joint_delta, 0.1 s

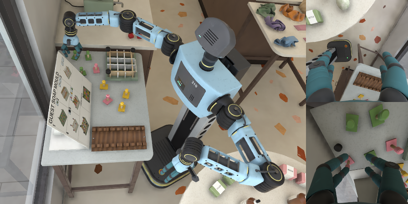R joints 90 69 -97 47 -76 83 13, 489 -593 969, 10 14 -98, -80 60 0, 38, tips 19 -27 131, 19 27 131, -19 27 131, -19 -27 131. L joints 91 84 -78 133 -82 99 46, 345 296 1050, 0 0 -100, 100 -5 0, 112, tips 19 66 131, 19 -66 131, -19 -66 131, -19 66 131. Torso joints 726. Base. Camera 746 455 2031, -40 -42 -81, -85 50 16

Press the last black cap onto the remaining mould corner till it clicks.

R464554525538564398679499i500500500m500501500r500499500 B500500500
